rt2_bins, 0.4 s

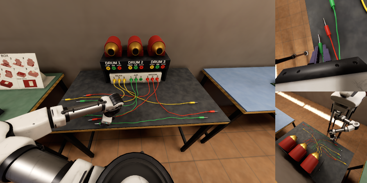R 571 194 816, -1 50 -87, 100 0 -2, 13. Base. Head -4 44. Camera 252 -5 1381, 72 -5 -69, -6 -100 0

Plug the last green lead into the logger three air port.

0 137 118 161 128 128 110 255 128 128 128 128 128
